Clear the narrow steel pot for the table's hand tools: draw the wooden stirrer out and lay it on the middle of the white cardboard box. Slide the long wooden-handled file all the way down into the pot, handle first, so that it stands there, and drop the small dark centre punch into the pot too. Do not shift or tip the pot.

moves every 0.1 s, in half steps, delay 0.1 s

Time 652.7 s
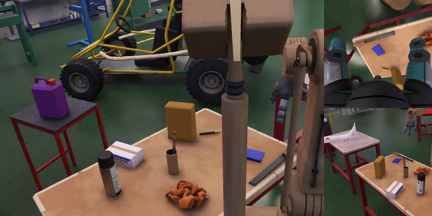C528 R598637488500600500401500513133t500420620i570540620m430540620e576553387

hold
R500504500
R500518500e500518500
R500536500e500536500
R500550500e500546500
R500550500e501544503
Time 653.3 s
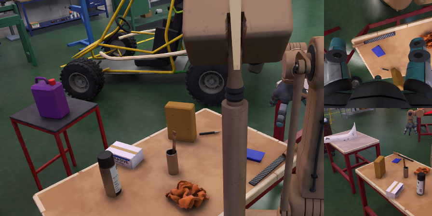C528 R598643488500600500401500513133t500420620i570540620m430540620e576556388

R501546498e500542500
R501542498e500542500
R500532500e499542497
R500518500e498532495
hold
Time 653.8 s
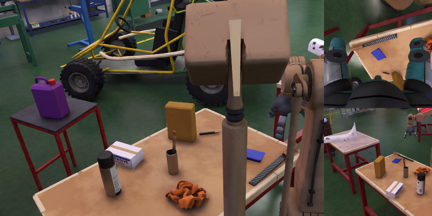C528 R598654489500600500401500513133t500420620i570540620m430540620e577568388

hold
hold
hold
R486502501504498500500t500501500i499500500m501500500
R469506506510496503500t500504500i496498500m504498500
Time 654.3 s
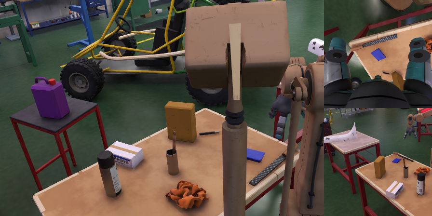C528 R598654488500600500401500513133t500420620i569540620m431540620e576569387

R451512510518492505500t500508500i493496500m507496500
R439516513521488507500t500510500i492495500m508495500
R420518514527486510500t500511499i491495499m509495499
R409520518533486511500t500511499i491495499m509495499
R405524517535484512500t500511499i491495499m509495499
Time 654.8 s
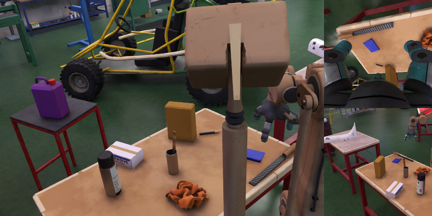C528 R582658492494598518400493503114t500433620i558534620m442534620e576570382

R405522517534484513500t500511500i491495500m509495500
R404522519534484513500t500511500i490494500m510494500
R402522518534482513500t500511500i490494500m510494500
R403520517534482513500t500511500i490494500m510494500
R405520517531482514500t500512500i490494500m510494500
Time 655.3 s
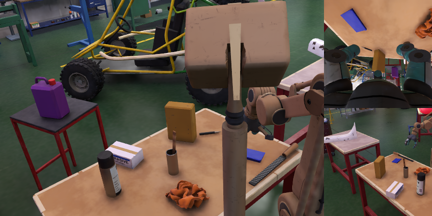C528 R556664497480587544402485485083t500449619i545526620m455526620e578570378

R403520517531482514500t500512500i490494500m510494500
R402520518533482515500t500512500i490494500m510494500
R403518517534482513500t500503500i496498500m504498500
R403518517534484513500t500505499i493496498m507496498
R402518518534484513500t500501500i499499500m501499500
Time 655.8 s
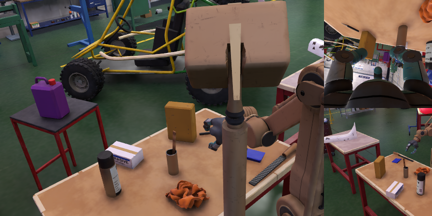C528 R531669502462568563408481465056t500463619i534520620m466520620e577569389

R400518517531482514500t500503500i496498500m504498500
R406518516529484513500t500503499i495497499m505497499
R415516516528486511500t500510496i487492494m513492494
R430514513525488509500t500501500i499499500m501499500
R445510509519492508500t500501500i497498499m503498499
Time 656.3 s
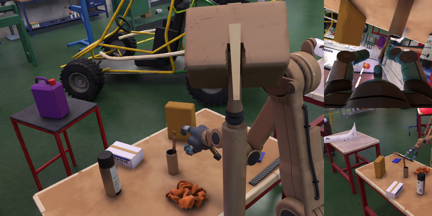C528 R507674506448545572416484449037t500470617i525514617m475514617e566572412

R460506506512494507500t500496503i505503503m495503503
R473504504509496505500t500497502
R486504501t500498501m497502502
hold
hold
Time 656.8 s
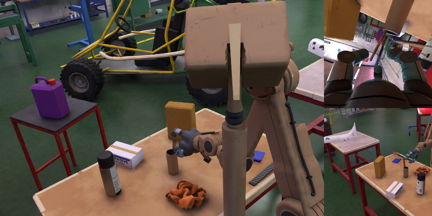C528 R499675508443536574418485445045t500467620i529517619m472516620e558577421

hold
R493502512
R485504524
R477508531
R477508531501502498500
R481506526
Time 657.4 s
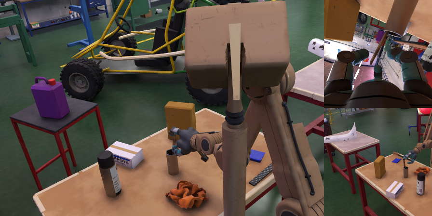C528 R496676512443536574418485445046t500467620i529517620m471517620e556578424

R485504519
R492502511
hold
hold
hold
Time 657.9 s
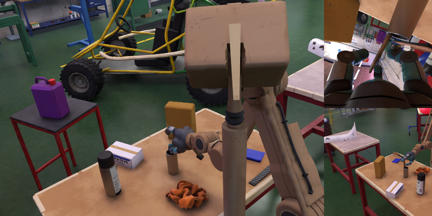C528 R493677516444536575418486445046t500467620i529517620m471517620e554580427

hold
Rt500508500i495497500m505497500
Rt500509501
Rt500509501i495497500m505497500
Rt500509500i495497500m505497500
Rt500509500i495497500m505497500
Rt500509500i495497500m505497500
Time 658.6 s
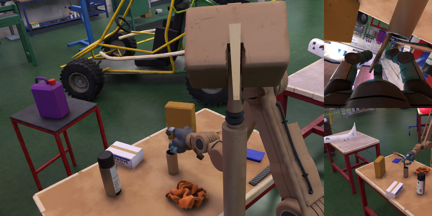C528 R493677516444536575418486445032t500477621i524514620m476514620e554580427

Rt500509499i495497500m505497500
Rt500508498i495497499m505497499
Rt500508497i495497499m505497499
Rt500508496i495497499m505497499
Rt500509495i495497499m505497499
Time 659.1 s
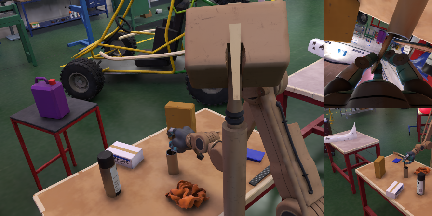C528 R493677516444536575418486445015t500488620i518511620m482510620e554580427

Rt500511494i495497499m505497499
R500496500t500512493
R502478501t500513491i495497498m505497498
R502456501t500515490i495497499
R504428500m505497498
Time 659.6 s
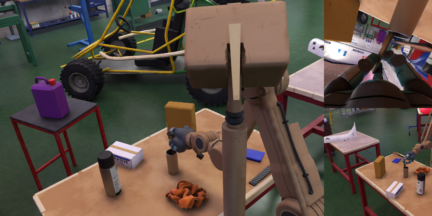C528 R493676517444536575418486445013t500489620i517510622m483510622e555579426

R505408503
R507396504
R507396504499502502500
R504422505487506507500
R503452504476510512500
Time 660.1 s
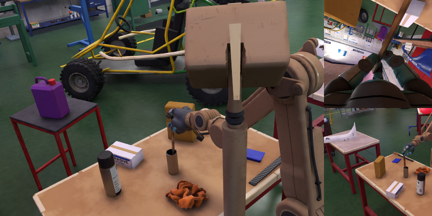C528 R495653517445537574417485446013t500490619i517510623m483510623e567571406

R500476504470514514500
R496488503470516514500
R494496503468516513500
R493500505468516513500
R493502505468518513500
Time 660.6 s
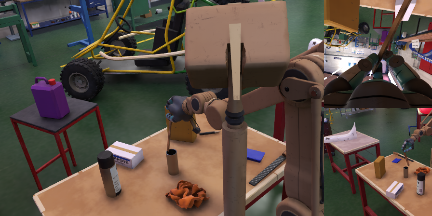C528 R494646518448550569415464463013t500490619i517510623m483510623e571570401

R491504504468520513500
R490508506469520511500
R488510505469520511500
R487512507469522511500
R486512506469522511500
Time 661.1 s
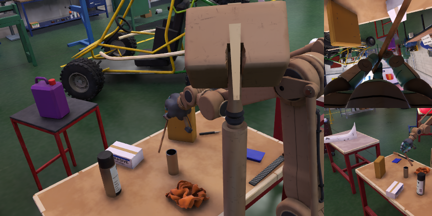C528 R492648520454564562415448491013t500490619i517510623m483510623e569571403

R485516508470522509500
R485518508472524510500
R485518508472524510500
R483518507472524510500
R480520508473526508500
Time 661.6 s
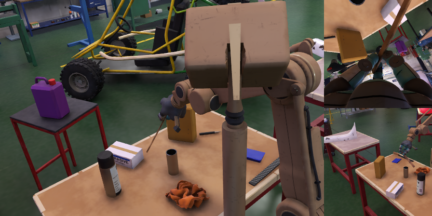C528 R488652522459575553422441523013t500490619i517510623m483510623e564572410

R480522508473526508500
R477522508473526508500
R479522509473526508500
R477522508473526508500
R477522508473528508500
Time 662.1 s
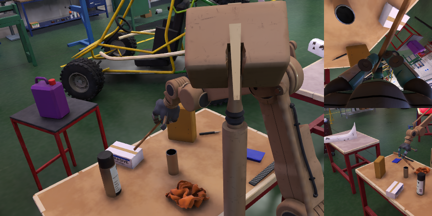C528 R482658524464584542436446555013t500490619i517510623m483510623e558576418

R477524508473528508500
R475526509474528507500
R475524509476528507500
R475524509476528507500
R475524509474528507500
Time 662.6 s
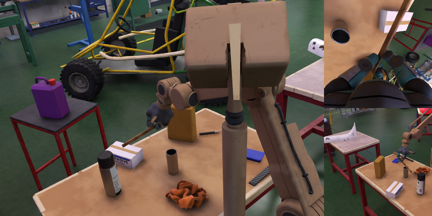C528 R476665526467590530457458580013t500490619i518510623m483510623e552581427

R472526510474528507500
R472526510475528509500
R472526510476528507500
R472526510474528507500
R470526509474528507500
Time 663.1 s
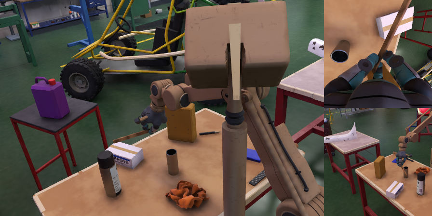C528 R469672529467593517483477596013t500490619i518510623m483510623e545588436

R472524510476528507500
R472524510476528507500
R472526510474528507500
R472528510474528507500
R472526510474528507500
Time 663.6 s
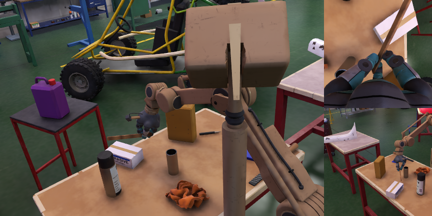C528 R461679531465593503509500600013t500490619i518510623m483510623e539598444

R472526510474528507500
R472526510474528507500
R472526510474528507500
R472526510474526507500
R472526510474526507500
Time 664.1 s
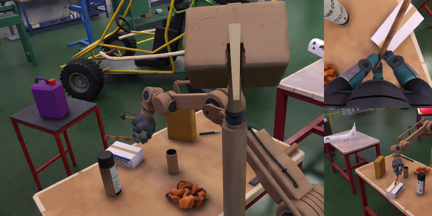C528 R453686534459591491534524591013t500490619i518510623m483510623e534609452

R475522509477522506500
R481518506482520504500
R486514504486514504500
R489508503489510503500
R495504502
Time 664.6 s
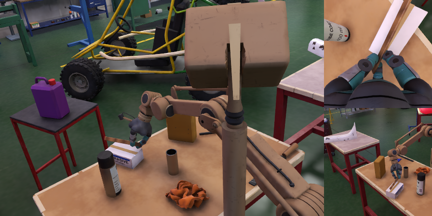C528 R447692536453586483548542577013t500490619i518510623m483510623e532620458

hold
hold
R500498500
R500500500500502500500
R498508499
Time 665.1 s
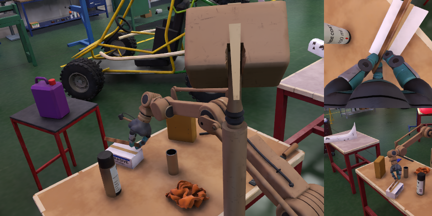C528 R446692536452586481550544575013t500490619i518510623m483510623e531621459

R498516499499504497500
R498522499500504496500
R499522497500504496500
R499520497500506496500
R498518499
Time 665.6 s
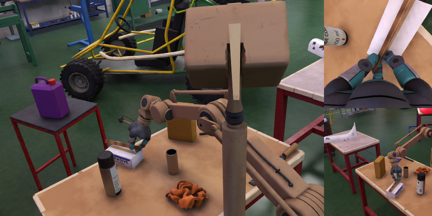C528 R446696536453587483553543573013t500490619i518510623m483510623e530623459

R500510500499502497500
hold
R500502500t500505497m503498498
Rt500508495
Rt500499500i505503501m495503501
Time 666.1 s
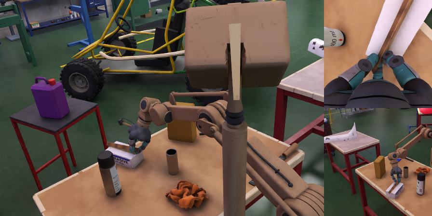C528 R446699536454587483556543571012t500490620i518510623m484509622e530624459

Rt500492503
Rt500492503m495503501
Rt500492502i505503501m495503501
Rt500491502i505503501m495503501
Rt500491501i505503501m495503501
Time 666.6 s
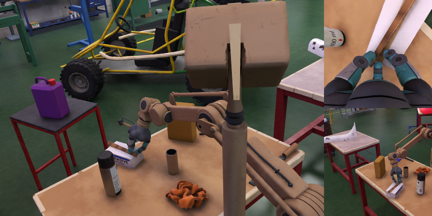C528 R446699536454587483556543571022t500481623i522513624m482510621e530624459

Rt500491500i505503500m495503500
Rt500491499i505503500m495503500
Rt500491499i505503500m495503500
Rt500492498i505503500m495503500
Rt500492497i504502499m495503500
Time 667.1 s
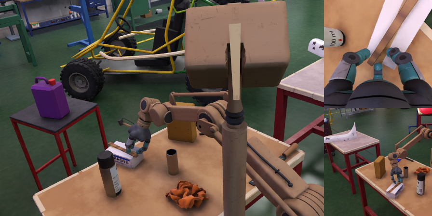C528 R446699536454587483555543571039t500468623i529516625m479512620e530624459

Rt500496497m494503500
Ri504503499m494503500
Ri505503499m494503500
Rt500493503i509505501m491505503
Rt500482505i518510502m480511505
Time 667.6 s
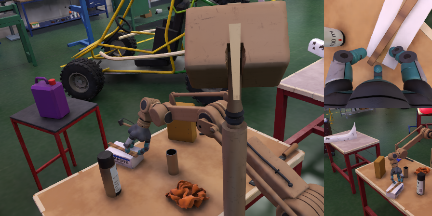C528 R446699536454587483555543571052t500462619i534519623m472516620e530624459

Rt500469503i525515500m470518503
Rt500466497i529517495m469518498
Rt500475496m475515495
Rt500486496
hold
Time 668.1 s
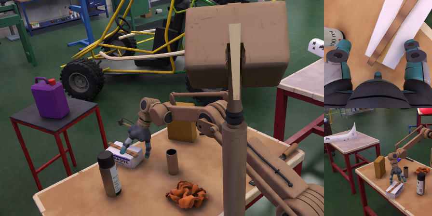C528 R446699536454587483555543571126t500425622i564537622m438536623e530624459

hold
R510488498500496500500t500501499i500500499m500500499
R522476498503488499500t500505500i496498500m504498500
R540464496505480498500t500508500i493496500m507496500
R559460495506474497500t500510500i492495500m508495500
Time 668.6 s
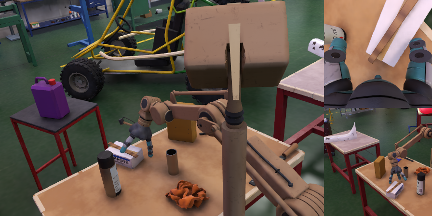C528 R448697536455588482553542574133t500422620i567539620m433539620e531622459

R581462493509472496500t500510500i491495499m508495499
R600466492511470497500t500511499i491495499m508495499
R609474490511470497500t500511499i491495499m508495499
R612482489512470495500t500511500i491495500m509495500
R610488488510472494500t500511500i490494500m510495500
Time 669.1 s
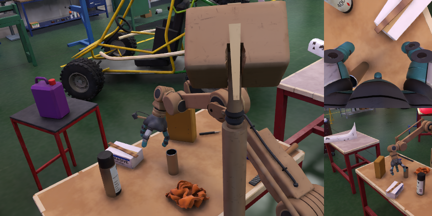C528 R470688534462590480533533588104t500438619i554531620m445532620e541608455

R612492489509474496500t500511500i490494500m510494500
R614496490509474496500t500511498i490494498m510494499
R615500488509474496500t500512495i490494495m510494496
R613502487509476496500t500511493i490494494m510494494
R613506487512476495500t500506496i494496496m506496496
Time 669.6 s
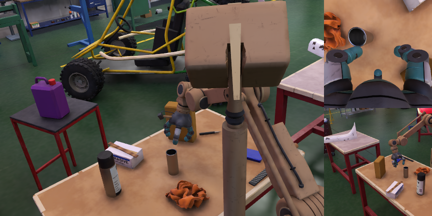C528 R499686531470593480511524596072t500455618i540523618m459524619e553596450

R612508489510476494500t500505496i495497496m505497496
R613508487510476494500t500501500i499499500m501499500
R613510487510476494500t500504498i496497498m505497498
R611512487510476494500t500501499i499499499m501499499
R611516487510476494500
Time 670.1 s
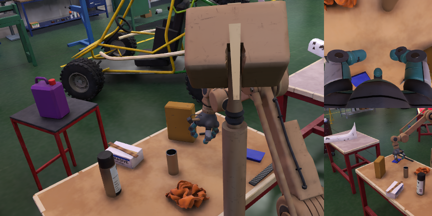C528 R528688528477596484491514599056t500463613i533519613m466519614e563589445

R611518487510476494500t500503499i496498498m504498498
R611520487508476493500t500499500i501500500m499500500
R611520487508476493500t500499500i500500499m501500499
R609524487509476491500t500499500
R609528486509476491500m500500499
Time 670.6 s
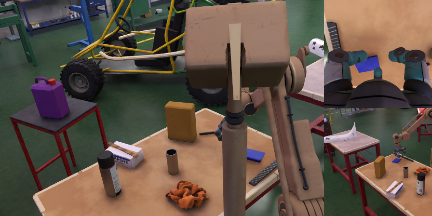C528 R557693524485598488470506595052t500464611i531518612m468518612e573585442

R609530486509474491500
R607532486509474491500
R604536487508474489500
R600540487508476489500
R590540489507478490500
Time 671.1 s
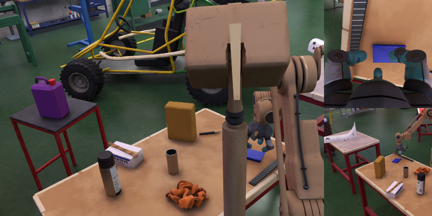C528 R585701521494600494449502586052t500464611i531518611m469518612e582586442

R575536490505482491500
R556526493504486493500
R537518495503490495500
R520510497
hold
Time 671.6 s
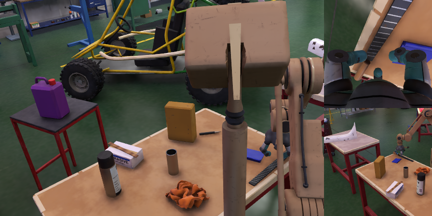C528 R603710518500600498436501577052t500464611i531518611m469518611e588588445

R500500500
hold
R500502500
R498512499
R498524499
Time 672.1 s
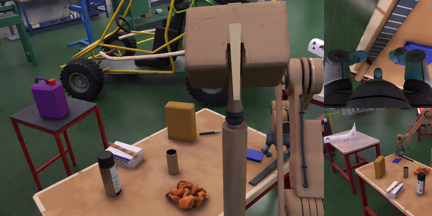C528 R604710518501600499436502577052t500464611i531518611m469518611e588589445

R498530499
R498530499
R499524497
R500520500
R500512500
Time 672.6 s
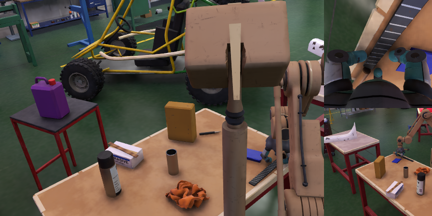C528 R603717518501600499436502577052t500464611i531518611m469518611e589592450

hold
hold
Rt500504499i497498499m503498498
Rt500505499i496497499m504498498
hold
Rt500505499m503498499
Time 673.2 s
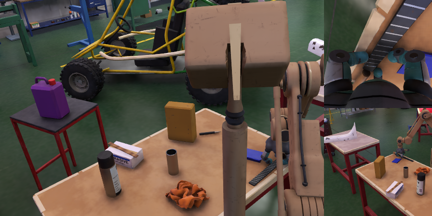C528 R603719518501600498436502577045t500468610i529517610m471517610e589593451

Rt500505500i495497499m505497500
Rt500499500
Rt500498500i495497500m500500499
Ri495497499m499501499
Ri498499499m500500499
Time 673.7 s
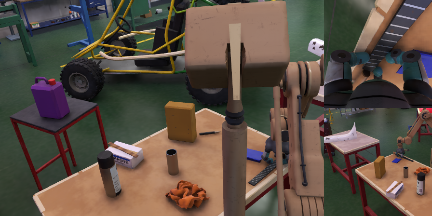C528 R603719518501600498436502577039t500469609i525514610m474515609e589593451

Rt500505498i495497496m506496497
Rt500509495i490494492m512493493
Rt500512492i487492488m514492489
Rm512493491
R501500498t500509495i491495493m509495494
Rt500510494i493496495
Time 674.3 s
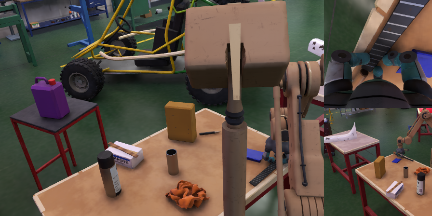C528 R603719518501600498436502577028t500470608i518511606m482511605e589593451

Rt500512493m505497497
R501500498i494497496m505497497
hold
Rt500513491i495497498
R500500500
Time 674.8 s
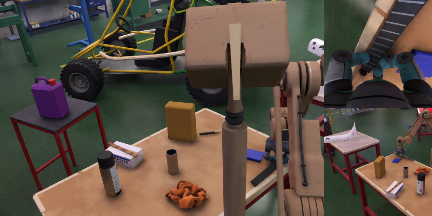C528 R603718518501600498436502577021t500470610i514508602m486508602e589593450

R500498500
R500496500t500514491m502499501
R500490500
R500482500
R501470498
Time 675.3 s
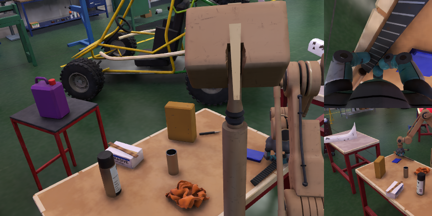C528 R603717518501600499436502577017t500471611i512507601m488507601e589592450

R501456498
R500446500
R500444500
R500452500
R500464500
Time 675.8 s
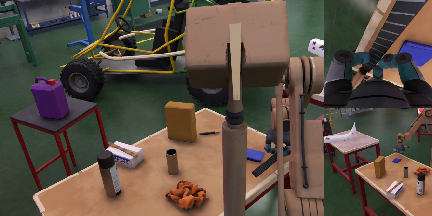C528 R603706518501600498436502577017t500471612i512507602m488507601e588587443

R500478500
hold
hold
hold
R482490500498500504500
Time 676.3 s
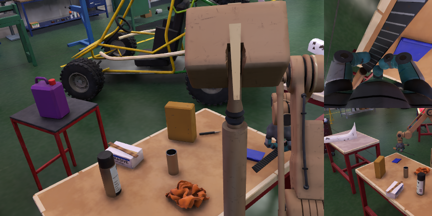C528 R603702518501600499436502577017t500471612i512507602m488507601e587584440

R462482498494502511500
R439472499491506518500
R423466500488508523500
R408460499487508529500
R402456498486506531500
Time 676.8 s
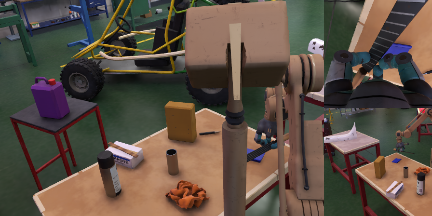C528 R589696518487599492439498579017t500471612i512507602m488507601e585583438

R399452499485506533500
R398452500485506533500
R398452500483506532500
R398452500483506532500
R398452500483504532500
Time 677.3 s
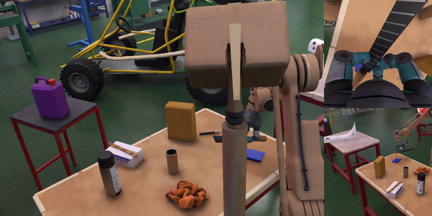C528 R563684518460589480445494584017t500471612i512507602m488507601e580583438

R399452499483504532500
R399450499483502532500
R399450499483502532500
R398450500483502532500
R400452501481500531500
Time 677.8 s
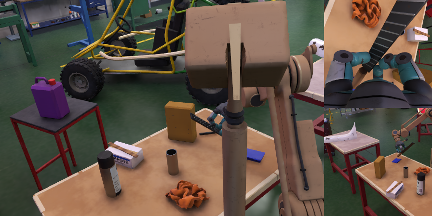C528 R536671518437571469450493586017t500471612i512507602m488507601e575584440

R399452499481500531500
R399452499481500531500
R398452500479500532500
R398454500479500532500
R402458500476500533500
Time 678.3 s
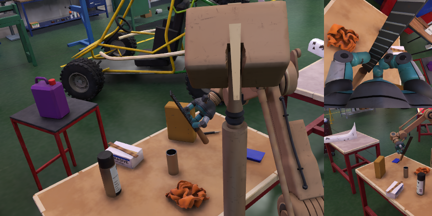C528 R509659518421546459451495587017t500471612i512507602m488507601e568588445

R410464500476500533500
R423474500477502531500
R437486499478504529500
R458496498481504524500
R475504500485504519500
